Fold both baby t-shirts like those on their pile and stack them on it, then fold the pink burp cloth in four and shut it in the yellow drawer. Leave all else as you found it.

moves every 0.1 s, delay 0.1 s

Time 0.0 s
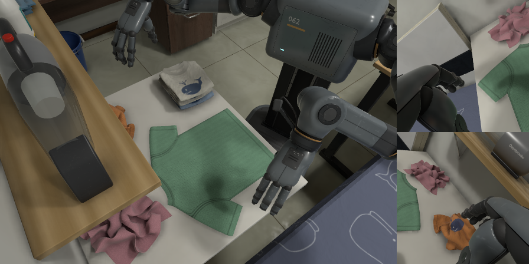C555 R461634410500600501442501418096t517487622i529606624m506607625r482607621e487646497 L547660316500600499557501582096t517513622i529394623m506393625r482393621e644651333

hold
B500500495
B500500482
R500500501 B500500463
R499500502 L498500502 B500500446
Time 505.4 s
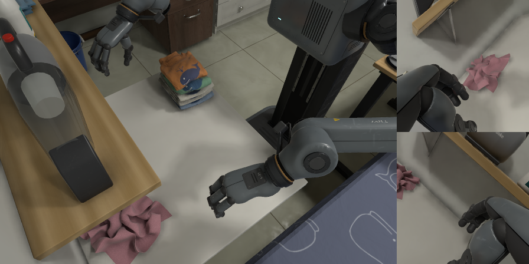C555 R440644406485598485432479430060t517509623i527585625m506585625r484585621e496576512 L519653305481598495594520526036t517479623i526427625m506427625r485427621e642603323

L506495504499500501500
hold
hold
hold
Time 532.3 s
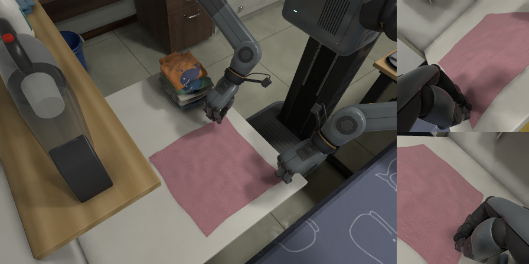C555 R518681385497600498422497437000t517543623i524553625m506551624r487551621e498601476 L563681336497600499590504543000t515458623i524449625m506448624r487450621e672601340

R484487489t500491501i501507500m500508501r499508500e501488498 L482488489500498500500t501507500i501494499m500494500r499492500
R479487486t500496500i500503500m500503500r500503500 L475488484500498500500t500503500i500498499m500498500r500496500
R474488482t500492500i501507500m500508500r499507500 L468488479500498500500t500508500i501494499m500493500r499492500
R469489480t500498500i500502500m500502500r500502500 L463489476500498500500t500503500i500497500m500497500r500497500
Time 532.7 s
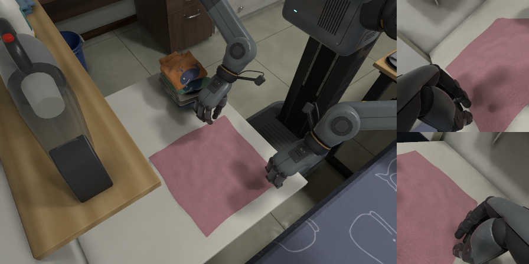C555 R511675380498600498422497438008t517535623i525559624m506559624r486559621e498596476 L555676330497600499589503545005t517464623i524443624m506442624r486442621e667605337

R466490478t500493500i501506500m500506500r499507500e502494493 L460490474499498500500t500507500i501493500m500493500r499493500
R466492477t500497500i500503500m500502500r500503500e503496489 L459492473499498500500t500503500i500497500m500497500r500497500
R468495478t500493500i501506500m500506500r499506500e503500488 L462495475499498500500t500507500i501493500m500493500r499493500
R470498480e503503488 L465497477499497500500
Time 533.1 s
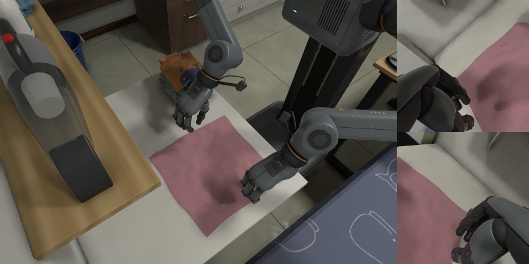C555 R497671370498600499422497437020t517529623i525565624m506565624r486565621e499594472 L537672319497600499588503548018t516470623i525436624m506436624r486435621e653616333

R471501481e504503486 L467501479500497500500
R472503481t500499500 L468503480500497500500i500498500
R472505481500501500500 L470506480500497500500
R473507482500501499500 L471508481500497500500
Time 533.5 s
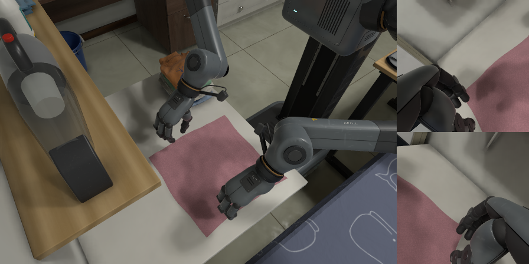C555 R484672362498600499422498438028t517525623i525569624m506569625r485569621e501596466 L523672310498600499586502552027t516475623i526431625m506431624r485431621e638622332

R476509483500501499500 L474509484500497499500
R479510485500501499500 L478510486500498499500
R484511489 L483511489500498500500
R489511492 L488511492
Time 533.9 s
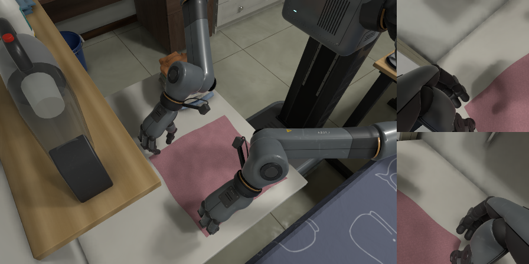C555 R474676355500600500421500439028t517525623i525569624m506569625r485569621e504601458 L513676303500600500584500555027t516475623i526431625m506431624r485431621e624625333

R493512495 L492512496
R496514498 L496514498e493502502
R498517499 L498516499
R498518498 L498516500
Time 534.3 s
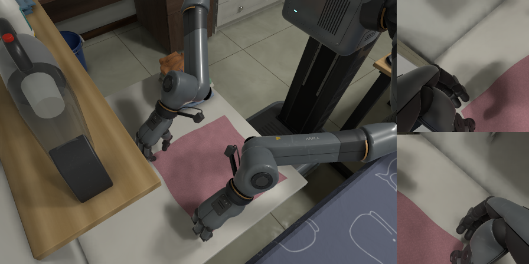C555 R471682353500600500421500439028t517525623i525569624m506569625r485569621e507606454 L509682301500600500583500555027t516475623i526431625m506431624r485431621e619627335

R499519499500500500500e504510493 L498517500
R499517500e504506494 L499516500
R500509499e503504497 L500510500
R500504500 L501505501
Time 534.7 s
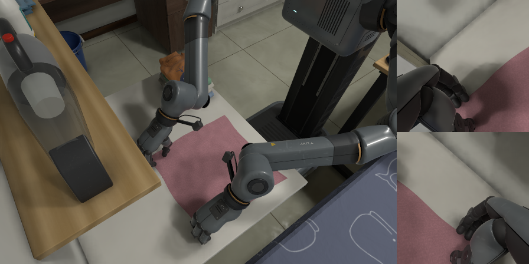C555 R471689352500600500421500439028t516524623i525568624m506568624r485569621e508610452 L509688301499600500583501555027t516475623i525432624m506431624r485431621e617630336

R500504500m500501500
Lt501501501m500500501
Rt500502500i500499500m500499500r500498500 Lt501499501i500501501m500502501r500502500
R501504500t501505499i500498500r500495500 L501505501t501497500i500501500m500501500r500505500
R501504501t501511498i500495499m500498500 L502505501t501490498i500505499m500503499r501506500
